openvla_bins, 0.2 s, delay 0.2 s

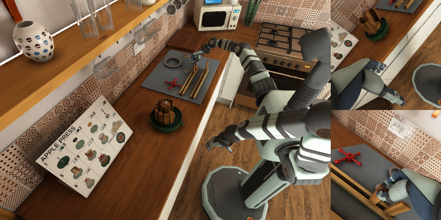R 222 -360 1421, -15 84 51, -91 -32 26, 7, tips 13 25 105, 13 53 106, 6 36 62, -9 34 55. L 262 183 877, 40 66 64, 77 13 -62, 81, tips 13 10 103, 18 -89 104, 3 -89 105, -11 -90 102. Base. Camera 941, -1 -66 -75

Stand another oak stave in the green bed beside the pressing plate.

128 128 128 128 128 128 0 128 129 127 128 126 128 128 128 128 128 128 128 128 128 128 128 128 128 255 128 128 128 128 128 128 128 128 128 128 128 128 128 128 128
